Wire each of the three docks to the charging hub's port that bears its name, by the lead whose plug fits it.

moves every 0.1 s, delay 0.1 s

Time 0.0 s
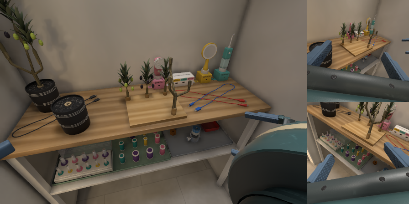C537 R559579322429529565553461575110e580598223 L433548298554507584584505445110e404606208 E468537

hold
R500498500 L500498500
R500493500e500493500 L500493500e500493500
R500486500e499485500 L500486500e501485499
R500479500e500479500 L500479500e500479500
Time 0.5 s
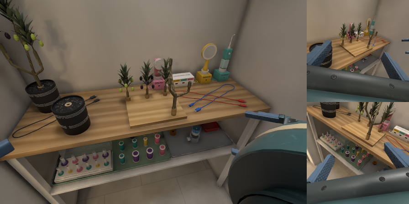C537 R559579322429529565553461575110e580599223 L433547298554507584584505445110e404607208 E468537

R500474500e503477501 L500475500e497476503
R500474500e503477501 L500475500e497476503
R500476500e502478500 L500476500e498477502
R500480500e499479500 L500479500e500479500
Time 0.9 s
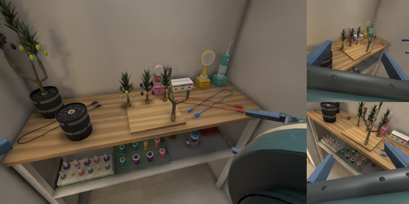C537 R559577322429529565553461575110e581598223 L433546298554507584584505445110e403606209 E468537

R500479500e500479500 L500479500e500479500
R500479500e500479500 L500479500e500479500
R500480500e499479500 L500479500e501479500
R500479500e499479500 L500479500e500479500
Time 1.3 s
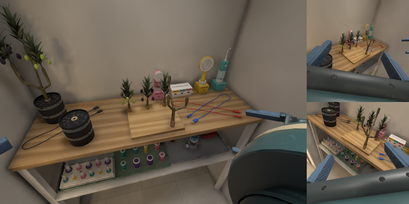C537 R559577322429529565553461575110e581598223 L433546298554507584584505445110e403606209 E468537

R500480500e499479500 L500480500e501480499
R500480500e500479500 L500480500e500479499
R500482500e498479499 L500481500e502480498
R500487500e495483499 L500487500e505484496
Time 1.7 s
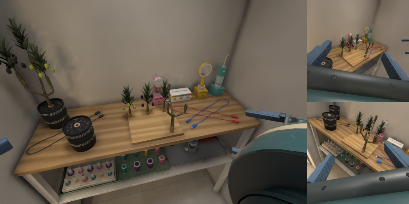C537 R559577322429529565553461575110e581598223 L433546298554507584584505445110e403606209 E468537

R500494500
hold
hold
hold
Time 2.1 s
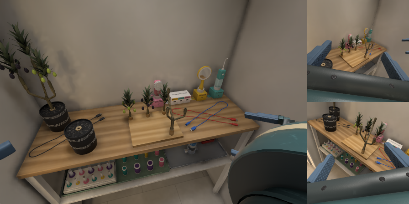C537 R559579322429529565553461575110e580598223 L433548298554507584584505445110e404606208 E468537

hold
hold
B502497497
B506492491
B510485485
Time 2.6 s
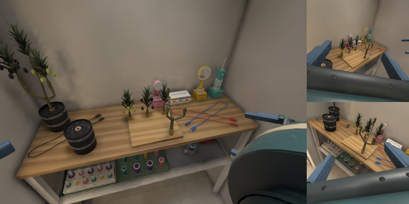C537 R559579322429529565553461575110e580598223 L433548298554506584584505445110e404606208 E468537

B514479479
B517474474
B520470469
B522467466
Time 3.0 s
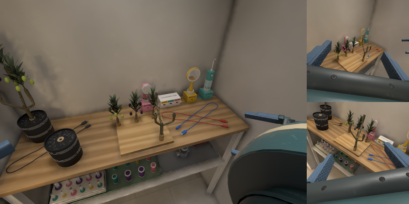C537 R559579322429529565553461575110e579598222 L433548298554507584584505445110e403606205 E468537

B524464463
B524463463
B524462462
B523464463
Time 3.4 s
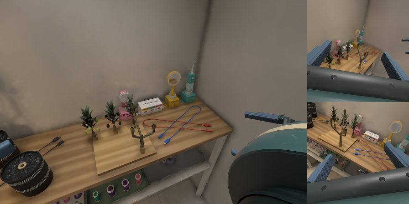C537 R559579322429529565553461575110e579598222 L433548298554507584584505445110e403606205 E468537

B522466465
B520469469
B518473472
B515478477
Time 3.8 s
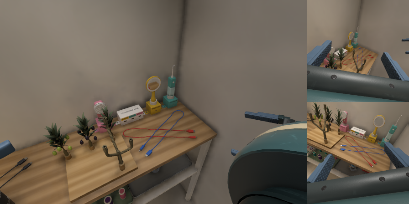C537 R559579322429529565553461575110e579598222 L433548298554507584584505445110e403606205 E468537

B512483482
B507489489
hold
hold
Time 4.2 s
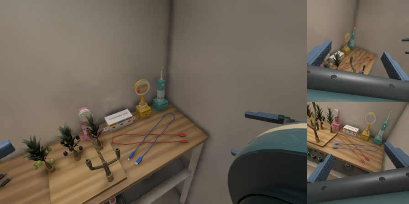C537 R559579322429529564553461575110e580598222 L433548298554507584584505445110e404606207 E468537

hold
hold
hold
hold
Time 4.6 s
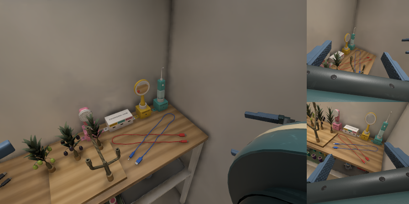C537 R559579322429529565553461575110e580598223 L433548298554507584584505445110e404606208 E468537

hold
hold
R500501502501500499500
R501504508503500496500e505500504
R501509517507500490500e510499508
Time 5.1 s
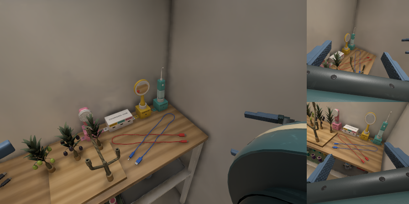C537 R559579322430529565552460575110e580598223 L433548298554507584584505445110e404606208 E468537

R502514527511499484500e515499512
R501518534514498479500e519498517
R499521540518497474500e523497521
R496524543521495468500e525495524
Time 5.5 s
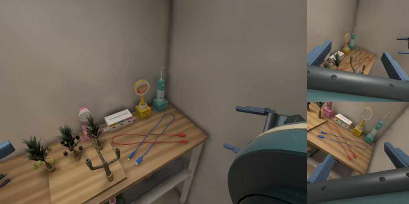C537 R560586334436535569538436567110e586598228 L433548298554507584584505445110e404606208 E468537

R492525544524492463500e526494528
R488524541526489460500e526492529
R483522538528486458500e526490531
R479520532529484458500e523489530
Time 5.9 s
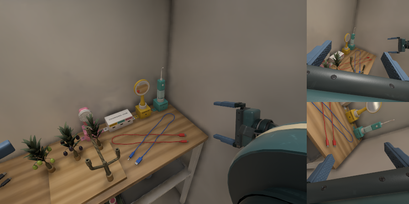C537 R556596352447541574487410541110e597595239 L433548298554507584584505445110e404606208 E468537

R476517526530482459500e520488529
R475515518528482463500e517488526
R475512511525482468500e514489523
R477510506521484473500e511491520
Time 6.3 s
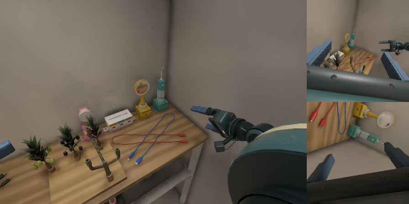C537 R546603362451539578433426495110e605590251 L433548298554507584584505445110e404606208 E468537

R482507503516488480500e508493515
R488505501510492488500e505495509
R494503500505496494500
hold
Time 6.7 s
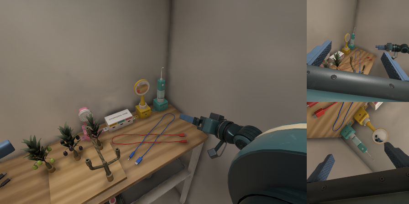C537 R539606363448536578419449470110e609587258 L433548298554507584584505445110e404606208 E468537

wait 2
R500499500
R498497502503499499500
R495494507507497498500
R492490511512496496500
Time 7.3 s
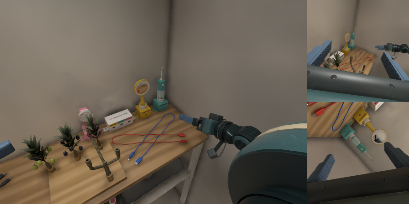C537 R539605364448535578419451468110e609588258 L433548298554507584584505445110e404606208 E468537

R488485515518495494500
R483480517523494492500
R479475518528493489500
R475471517533493487500
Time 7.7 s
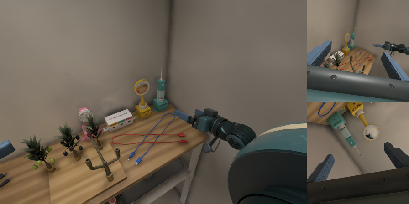C537 R533599370445520581418468452110e607590264 L433548298554507584584505445110e404606208 E468537

R469466514538492486500
R464463509542491484500
R459461503547491482500
R456461494550492482500
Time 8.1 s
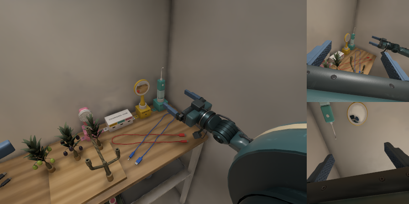C537 R521585376436490577423517438110e602596275 L433548298554507584584505445110e404606208 E468537

R452463485553492482500e483506534
R450468477556491481500e484500537
R450474469559491482500e483497539
R453484462560490483500
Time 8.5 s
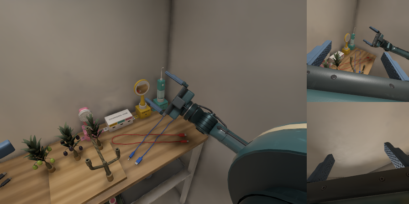C537 R500570371421460547443575468110e594598289 L433548298554507584584505445110e404606208 E468537

R456495457562489484500
R462507457562487486500
R471519460559485487500e484485535
R480528464557483488500e487481534
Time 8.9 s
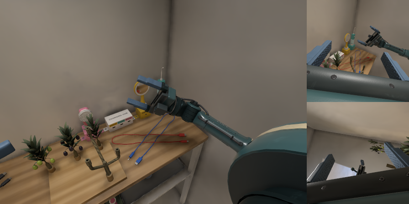C537 R481567354408461496462585537110e586596304 L433548298554507584584505445110e404606208 E468537

R490534471553481489500e488480531
R499538480549480490500e488480528
R508539488544479490500e490480524
R514537495539480490500e492481520
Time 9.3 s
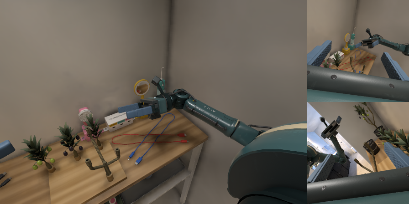C537 R476580341412498453457542580110e581588317 L433548298554507584584505445110e404606208 E468537

R519533502533480490500e493481518
R522529506528481491500e494482516
R522523509522484492500e495485512
R520518509518486492500e496487509
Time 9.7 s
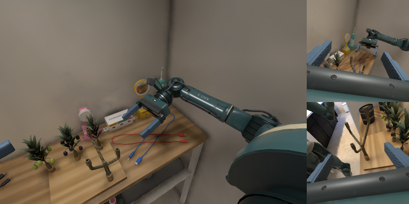C537 R483595341430537438437509577110e578580325 L433548298554507584584505445110e404606208 E468537

R517512508513489493500
R513508506509492495500
R508505504505496497500
hold
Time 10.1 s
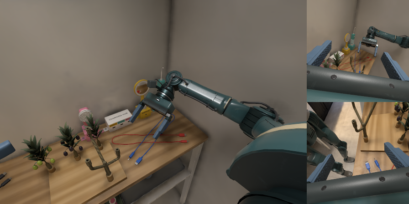C537 R490601344445556438425500566110e577576328 L433548298554507584584505445110e404606208 E468537

hold
hold
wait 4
R500510500502500499460
R500522501505500496460
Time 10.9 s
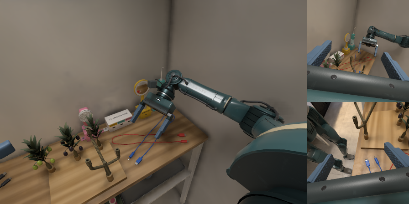C537 R491601345447557438424500565110e577576328 L433548298554507584584505445110e404606208 E468537

R501535501508499493460
R501543502511499491460
R502548502512500490460
R502548502512500490465
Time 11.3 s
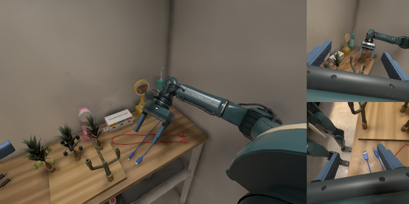C537 R491615345453568444424500565077e576578328 L433548298554507584584505445110e404606208 E468537

R503543502511500490500
R502537502510500492500
R501527502507500495500
R501519501505500497500
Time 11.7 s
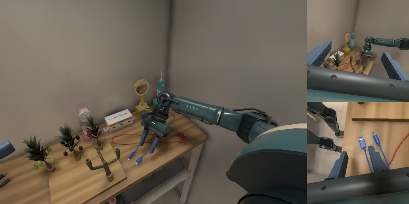C537 R492633346463582456424500565042e574581327 L433548298554507584584505445110e404606208 E468537

R501510501502500498500
hold
hold
hold
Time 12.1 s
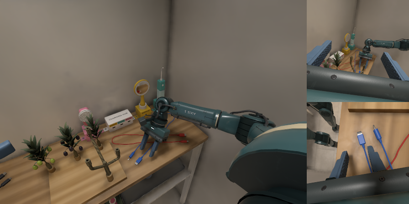C537 R492638346466585459424500565042e574582326 L433548298554507584584505445110e404606208 E468537

R485503491500495500500
R472507484500491500500
R477506487501493500500
R492502496
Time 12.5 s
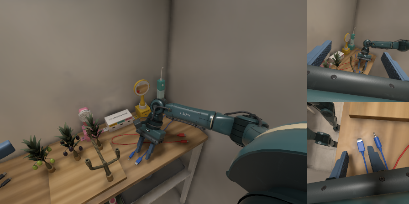C537 R487639343468585457420500559042e568584327 L433548298554507584584505445110e404606208 E468537

R500499500500500500500
hold
hold
R500501500500500500487
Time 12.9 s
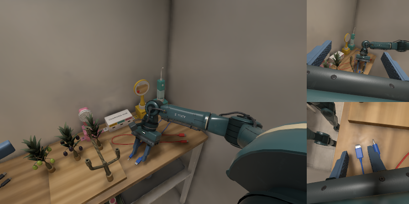C537 R485640342469585457418500558042e566584327 L433548298554507584584505445110e404606208 E468537

R500503500500499500500
R500505501
R500506501
R501506501
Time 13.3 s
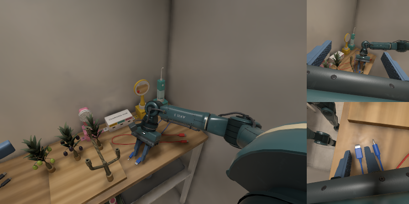C537 R484641342470585457418500557029e566585327 L433548298554507584584505445110e404606208 E468537

R501506500
R500506500
R500506500
R500506500
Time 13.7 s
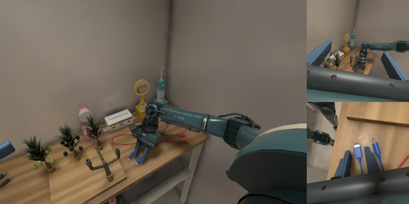C537 R485643342470585457418500557029e565586327 L433548298554507584584505445110e404606208 E468537

R500506500
R500506500
R500506500
R500500500
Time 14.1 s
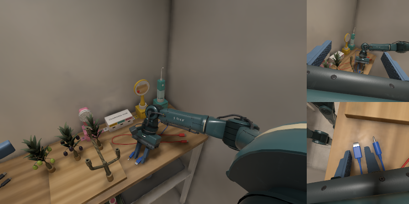C537 R485645342470585457418500557029e565586327 L433548298554507584584505445110e404606208 E468537

hold
hold
hold
hold
hold
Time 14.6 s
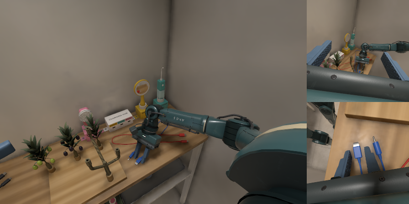C537 R485645342470585457418500557029e565586327 L433548298554507584584505445110e404606208 E468537

hold
R500499499500500500471
hold
hold
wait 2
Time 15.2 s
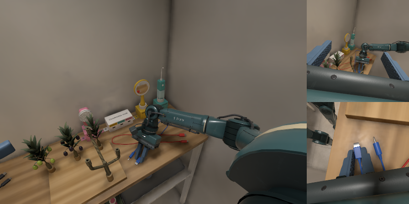C537 R485645342470585457418500557015e565586327 L433548298554507584584505445110e404606208 E468537

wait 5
R500500501
hold
hold
hold
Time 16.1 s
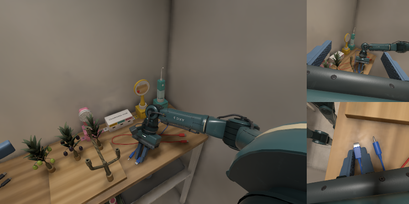C537 R485645342470585457418500557015e565586327 L433548298554507584584505445110e404606208 E468537

hold
R500492500501503499500
R499485501502508498500
R498483503502517498500
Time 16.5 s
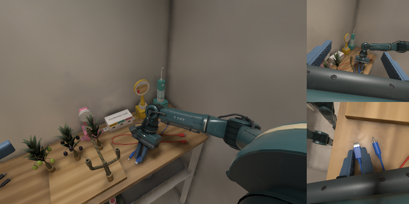C537 R485643342469586458420500559015e566586327 L433548298554507584584505445110e404606208 E468537

R496485503501525499500
R496485504501530499500
R495484505501531499500
R493484507501531498500
